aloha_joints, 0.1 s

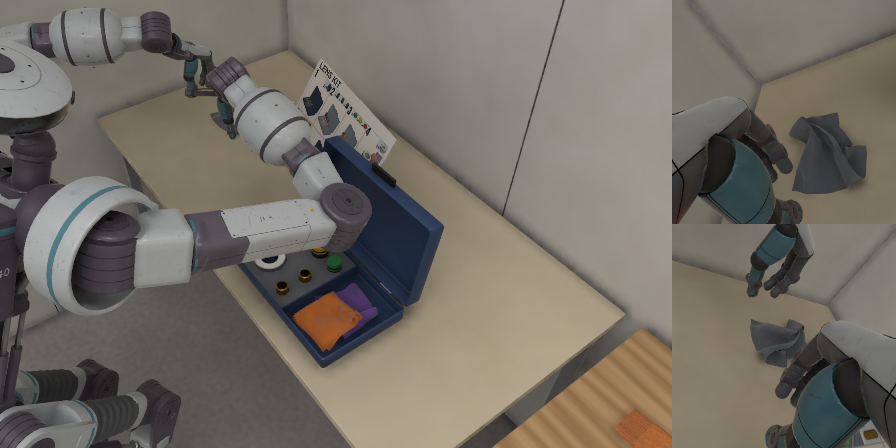R joints 99 34 -67 111 55 -78 39, 720 24 179, -1 -1 -100, 85 53 -1, 32, tips 22 31 153, 30 84 154, 6 84 155. L joints 115 51 -88 101 57 -69 58, 833 228 174, 0 0 -100, -100 -4 0, 32, tips 22 -32 153, 30 -85 155, 6 -85 155. Torso joints 416. Base. Camera -378 -917 1263, 61 34 -72, 50 -86 2
[2.015, 0.887, -1.528, 1.765, 0.997, -1.198, 1.015, 0.27, 0.022, -0.032, 0.153, 0.030, -0.085, 0.155, 0.006, -0.085, 0.155, 1.721, 0.589, -1.167, 1.943, 0.959, -1.364, 0.684, 0.27, 0.022, 0.031, 0.153, 0.030, 0.084, 0.154, 0.006, 0.084, 0.155, 0.416, 0.000, 0.000, 0.000]

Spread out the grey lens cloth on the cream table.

[2.018, 0.888, -1.528, 1.774, 0.994, -1.205, 1.021, 0.27, 0.022, -0.031, 0.154, 0.030, -0.085, 0.154, 0.006, -0.084, 0.154, 1.720, 0.595, -1.164, 1.954, 0.957, -1.364, 0.688, 0.27, 0.022, 0.031, 0.153, 0.030, 0.084, 0.155, 0.006, 0.085, 0.154, 0.416, 0.012, 0.002, 0.040]
